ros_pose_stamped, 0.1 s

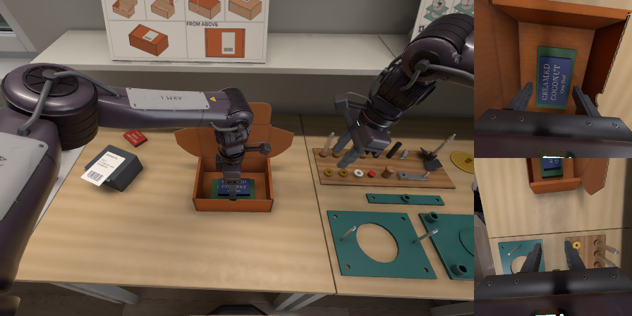R 490 -259 213, 2 21 -98, 100 -2 1, 40. L 512 12 63, 0 0 -100, -100 1 0, 71. Base. Head 0 51. Camera 133 -2 648, 63 0 -78, 0 -100 0
right_pose: {position: {x: 0.4900, y: -0.2585, z: 0.2133}, orientation: {x: -0.711, y: -0.695, z: -0.079, w: 0.068}}
right_gripper: {position: 0.0403}
left_pose: {position: {x: 0.5125, y: 0.0115, z: 0.0631}, orientation: {x: -0.705, y: 0.709, z: 0.000, w: 0.000}}
left_gripper: {position: 0.0712}
base: {forward: 0.0000, left: 0.0000, turn_left: 0.000}
head: {pan: 0.002, tilt: 0.889}

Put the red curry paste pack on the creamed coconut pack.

right_pose: {position: {x: 0.4897, y: -0.2587, z: 0.2134}, orientation: {x: -0.711, y: -0.695, z: -0.079, w: 0.067}}
left_pose: {position: {x: 0.5076, y: 0.0345, z: 0.1104}, orientation: {x: -0.741, y: 0.671, z: -0.012, w: -0.006}}
head: {pan: 0.004, tilt: 0.891}
